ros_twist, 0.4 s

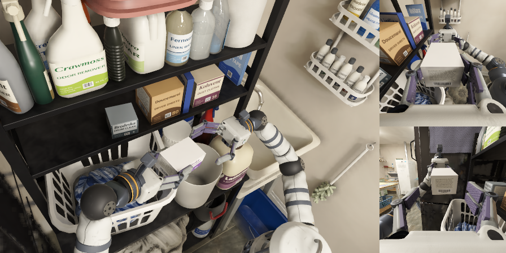R 386 -12 1313, -12 98 16, 99 12 2, 100. L 368 105 1340, 22 -90 -38, -97 -22 -5, 68. Camera 50 352 1989, 48 -41 -78, -53 -84 12

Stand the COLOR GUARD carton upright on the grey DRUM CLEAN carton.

right_twist: {linear: {x: -0.002, y: 0.049, z: 0.010}, angular: {x: 0.01, y: -0.02, z: 0.09}}
right_gripper: {position: 0.097}
left_twist: {linear: {x: 0.000, y: 0.000, z: 0.000}, angular: {x: 0.00, y: 0.00, z: 0.00}}
left_gripper: {position: 0.060}
